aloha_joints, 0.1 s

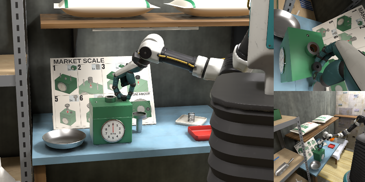R joints 15 32 91 25 -69 10, 518 -425 169, -1 -1 -100, 99 -17 -1, 18, tips 16 30 124, 23 65 125, 6 62 125, -10 41 57, -22 41 51. Torso joints 433. Base. Camera 62 1148 620, 24 -94 -26, -97 -25 1
[0.256, 0.553, 1.582, 0.442, -1.201, 0.178, 0.19, 0.016, 0.030, 0.124, 0.023, 0.065, 0.125, 0.006, 0.062, 0.125, -0.010, 0.041, 0.057, -0.022, 0.041, 0.051, 0.433, 0.000, 0.000, 0.000]

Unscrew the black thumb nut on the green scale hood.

[0.260, 0.607, 1.563, 0.622, -1.164, -0.011, 0.04, 0.017, 0.054, 0.115, 0.022, 0.053, 0.121, 0.006, 0.053, 0.121, -0.010, 0.041, 0.057, -0.021, 0.041, 0.051, 0.433, 0.000, 0.000, 0.000]
